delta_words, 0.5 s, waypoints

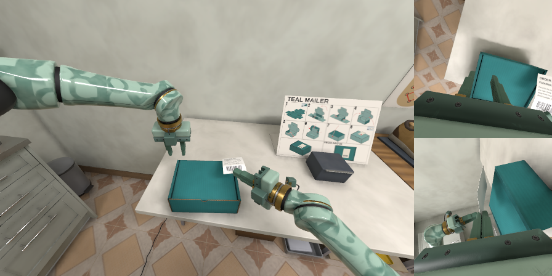R 99 384 308, -67 21 71, 15 98 -14, 0. L -108 364 388, 0 99 11, 100 0 0, 36. Base. Head 0 38. Camera 1395, 0 62 79, 100 0 0

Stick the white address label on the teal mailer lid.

R left 77 down 25 near 9 ccw 1 close 1 L right 0 B500500500 E500501
